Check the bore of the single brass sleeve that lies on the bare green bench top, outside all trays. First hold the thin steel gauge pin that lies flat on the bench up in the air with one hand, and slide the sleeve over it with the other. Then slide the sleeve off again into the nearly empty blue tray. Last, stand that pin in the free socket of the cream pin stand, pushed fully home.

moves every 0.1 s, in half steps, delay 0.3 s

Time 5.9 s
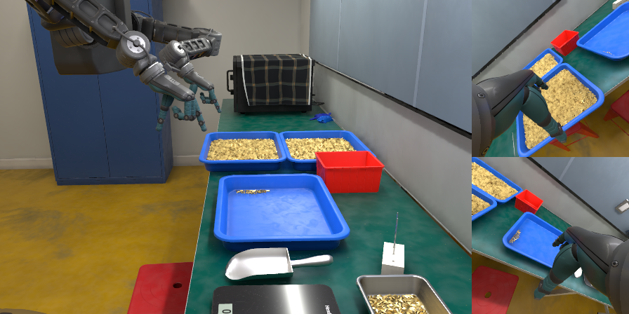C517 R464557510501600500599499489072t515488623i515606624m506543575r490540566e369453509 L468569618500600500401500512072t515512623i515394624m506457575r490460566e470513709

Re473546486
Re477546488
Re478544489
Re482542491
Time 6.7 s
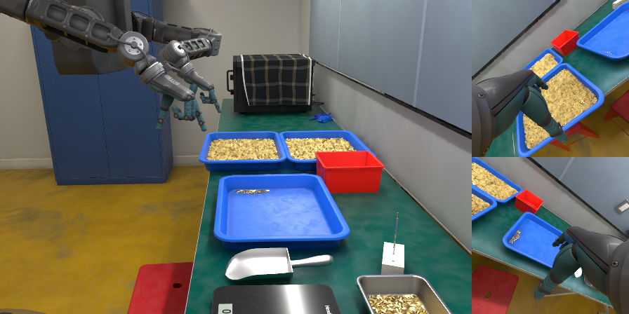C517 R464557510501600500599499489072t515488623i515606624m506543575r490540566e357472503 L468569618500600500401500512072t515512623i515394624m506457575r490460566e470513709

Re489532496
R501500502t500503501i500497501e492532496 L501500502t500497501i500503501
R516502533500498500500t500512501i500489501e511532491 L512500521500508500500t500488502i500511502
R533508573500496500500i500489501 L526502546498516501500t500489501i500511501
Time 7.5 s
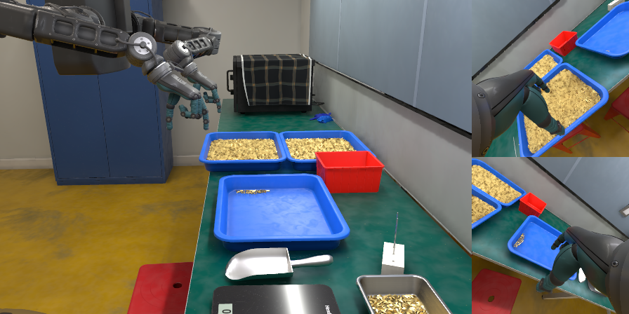C517 R468558520501600500600499491054t515499624i515594625m506543575r490540566e357487500 L472569624499600499402500519055t515501625i515406625m506457575r490460566e470512716

R543510604499494498500t501510487i501490494 L531502565497524503500i501510492
R535512608500494500500t501512493i501490499 L528500567498524501500t501489491i501510498
R527510607498496501500t501510497i502488500 L522500569498524501500t500490497i501512500
R520508607497496500500t501511499i501495500 L518502570498524504500t501489499i501510500
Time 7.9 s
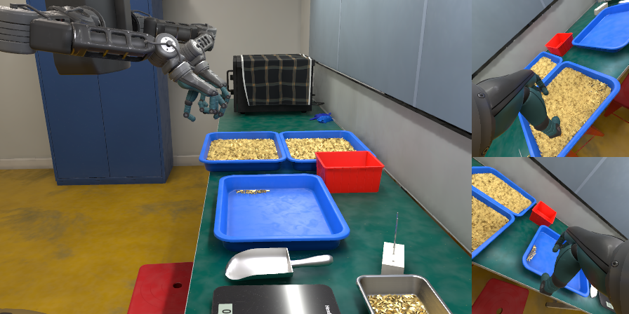C517 R478560542501600499600499494031t516514611i516576608m506543575r490540566e374496497 L479569638497600498407498536031t517486612i516424609m506457575r490460566e464508737

R512510611499494498500i501495500e588546524 L515504570498524504500t501491500i501505500e441476570
R508510612500494500500t500505500i500498500e589542531 L511502571497524503500i500503500
R505510611498494501500t500497500e591544540 L508500571497524503500t500496500i500501500
R503510613498494501500t500501498i501493497m500500498r500500498e590548548 L508502571497524503500t499502499i500505498m500499499r500500499
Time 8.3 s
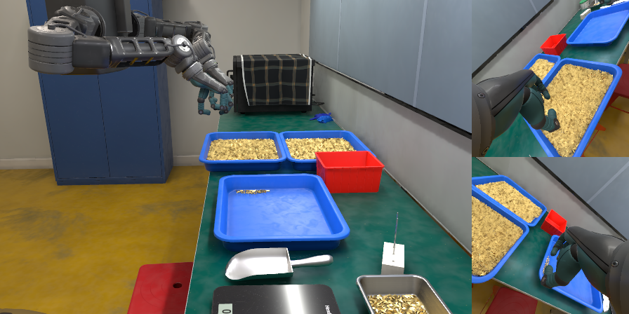C517 R483562564501600497600499498012t517527606i518565608m506543575r490540566e393507499 L483570652495600497414497552013t517474606i518437608m506457575r490460566e453505754

R502510611t500501500i500499500m500501500r500501500e589544557 L509502572497524503500t499503500i500501500m500499500r500499500
R502510611499496498500t500505498i500496498m500500499r500500499e587540564 L509502572497524503500t500500499i500502499
R502510611499494498500t500501501i499503502m500500501r500500501 L511500571497524503500t501493498i501505498m500500498r500500498
R501510612498494501500 L511502571498524504500t501497500i500499500m499500500r500501500
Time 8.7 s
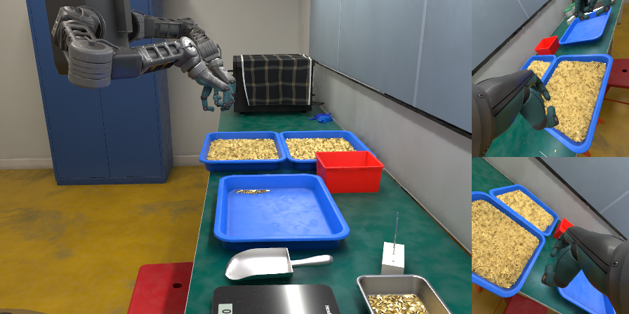C517 R484564588500600497600500502008t517529606i518560606m506543574r490540565e411517508 L485570667493600496425497566008t517471606i518440607m506457574r490460566e440501767

R499510611498494501500 L512502570498526504500t500497499i500502499m500500499r500500499
R499510611i500501500e567524587 L512500570497526503500t500500501i499496501m500500501r500500501
R499512611500494500500 L512502570498526501500m500500501
R501510612499494498500 L512502570498526501500r500500501
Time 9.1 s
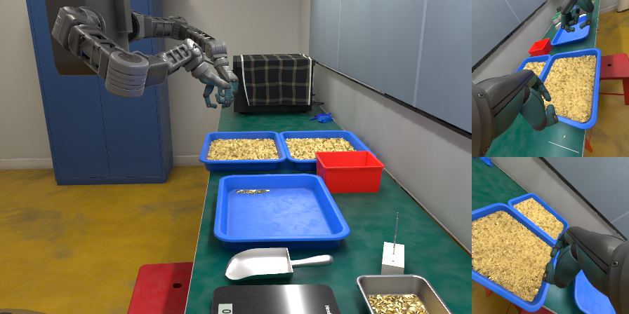C517 R484566611500600496600500505007t517531606i518562608m506543574r490540566e429525523 L487571682490599496437497578004t518467605i519441607m506456573r490460565e428499775

R505510611499494498500 L515502570497526503500i500499501
R508508612500494500500e541508603 L517500569497524503500
R511510609498494501500e536502602 L518502570497524503500
R514508610e530500604 L518502567498526501500
